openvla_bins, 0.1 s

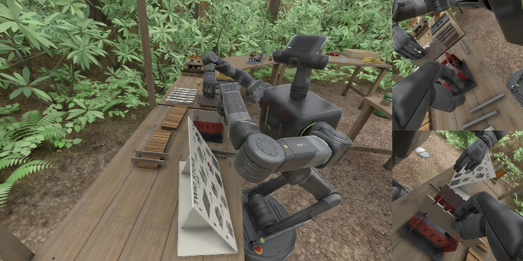R 92 -201 1058, -2 89 46, 1 46 -89, 0, tips 16 41 124, 21 53 126, 5 52 125, -12 50 121, -27 51 108. L 148 -42 858, -3 80 59, -17 58 -80, 13, tips 15 -33 124, 23 -60 125, 6 -61 126, -10 -40 66, -22 -39 59. Base. Camera 644, 4 -83 -56

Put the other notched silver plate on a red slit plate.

128 131 130 127 128 128 1 128 128 128 128 128 128 128 128 128 128 128 128 128 128 128 128 128 128 128 128 128 33 128 128 128 128 128 128 128 128 128 128 128 128 128 128 128 128 128 128
